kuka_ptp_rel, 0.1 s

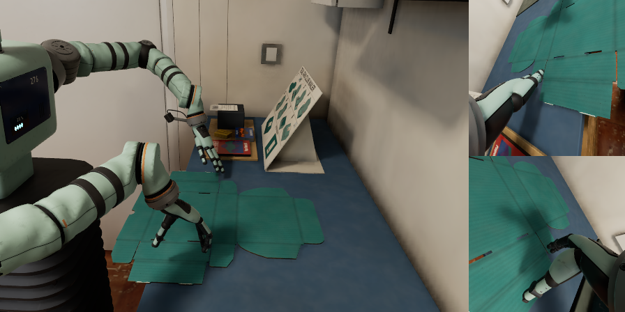R joints 53 58 -52 116 79 -95 80, 466 -186 910, -18 -9 -98, 96 22 -19, 81, tips 13 -10 103, 18 89 104, 4 89 106. L joints 69 73 -76 112 91 -60 37, 458 231 899, -20 15 -97, -77 59 25, 24, tips 47 -87 63, 22 -120 82, 4 -127 88. Torso joints 266. Base. Camera 578 -764 1382, -1 91 -42, 100 2 2

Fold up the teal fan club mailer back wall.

R: PTP_REL {A1 0.20, A2 -1.73, A3 -1.31, A4 1.57, A5 -3.00, A6 -0.65, A7 -0.63}
L: PTP_REL {A1 0.13, A2 -0.38, A3 0.54, A4 -2.11, A5 2.41, A6 0.25, A7 -4.68}
L: GRIP(25.0)
L: SET_middle({middle_x -0.2, middle_y 0.1, middle_z 1.2})
